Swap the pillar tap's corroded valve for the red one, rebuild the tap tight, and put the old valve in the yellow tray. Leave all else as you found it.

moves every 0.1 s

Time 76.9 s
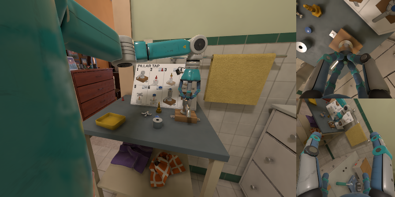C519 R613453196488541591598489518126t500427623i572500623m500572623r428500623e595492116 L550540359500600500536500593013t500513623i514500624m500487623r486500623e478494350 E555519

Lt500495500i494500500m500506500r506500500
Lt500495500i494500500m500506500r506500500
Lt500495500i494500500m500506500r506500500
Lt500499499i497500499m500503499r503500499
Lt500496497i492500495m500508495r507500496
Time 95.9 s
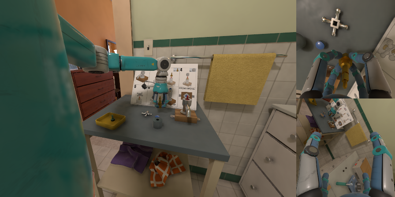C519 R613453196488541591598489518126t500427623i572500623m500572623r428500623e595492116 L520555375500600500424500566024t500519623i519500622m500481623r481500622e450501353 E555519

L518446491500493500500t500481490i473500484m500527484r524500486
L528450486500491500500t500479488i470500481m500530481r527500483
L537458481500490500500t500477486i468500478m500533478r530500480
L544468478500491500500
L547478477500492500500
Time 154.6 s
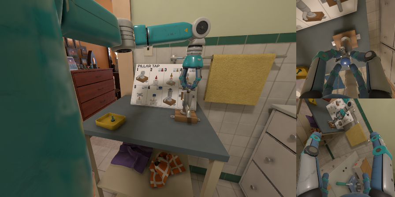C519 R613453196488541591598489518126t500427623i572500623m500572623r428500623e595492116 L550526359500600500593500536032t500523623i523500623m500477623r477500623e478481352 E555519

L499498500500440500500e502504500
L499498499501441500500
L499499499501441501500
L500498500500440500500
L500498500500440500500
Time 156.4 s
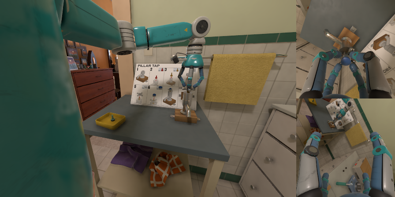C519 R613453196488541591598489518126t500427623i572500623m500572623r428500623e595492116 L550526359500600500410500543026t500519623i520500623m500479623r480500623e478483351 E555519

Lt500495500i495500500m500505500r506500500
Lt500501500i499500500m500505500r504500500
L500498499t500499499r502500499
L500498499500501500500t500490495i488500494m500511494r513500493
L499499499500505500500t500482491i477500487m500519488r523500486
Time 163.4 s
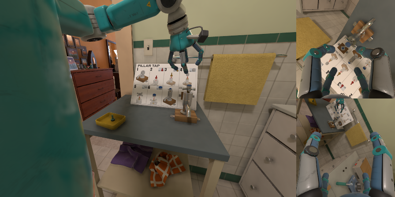C519 R613453196488541591598489518126t500427623i572500623m500572623r428500623e595492116 L540504351544582537474551418063t500538623i539500623m500462623r462500623e449471355 E555519

hold
hold
hold
hold
hold
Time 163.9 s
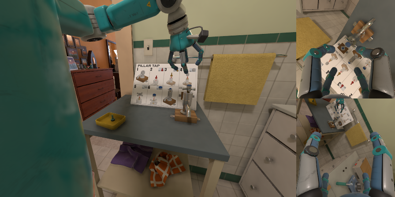C519 R613453196488541591598489518126t500427623i572500623m500572623r428500623e595492116 L540504351544582537474551418063t500538623i539500623m500462623r462500623e449471355 E555519

done
